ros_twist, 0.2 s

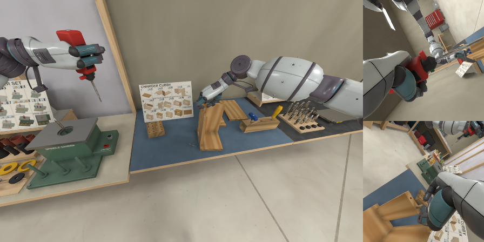R 727 -248 1061, 30 11 -95, -17 98 6, 5, tips 24 40 133, 27 76 135, 9 55 93. L 700 153 1351, 70 -71 -2, 70 70 -11, 0, tips 13 -57 141, 27 -38 131, 8 -44 97. Base. Head -11 41. Camera 202 -16 1443, 74 -14 -66, -19 -98 0

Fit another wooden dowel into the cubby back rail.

right_twist: {linear: {x: 0.003, y: -0.003, z: -0.005}, angular: {x: -0.16, y: 0.51, z: -0.47}}
right_gripper: {position: 0.005}
right_thumb: {thumb_x: 0.000, thumb_y: 0.000, thumb_z: 0.000}
right_index: {index_x: 0.000, index_y: 0.000, index_z: 0.000}
right_middle: {middle_x: 0.000, middle_y: 0.000, middle_z: 0.000}
left_twist: {linear: {x: 0.000, y: 0.000, z: 0.000}, angular: {x: 0.00, y: 0.00, z: 0.00}}
left_gripper: {position: 0.000}
left_thumb: {thumb_x: 0.000, thumb_y: 0.000, thumb_z: 0.000}
left_index: {index_x: 0.000, index_y: 0.000, index_z: 0.000}
left_middle: {middle_x: 0.000, middle_y: 0.000, middle_z: 0.000}
cmd_vel: {linear: {x: 0.000, y: 0.000}, angular: {z: 0.00}}
head: {pan: 0.00, tilt: 0.00}
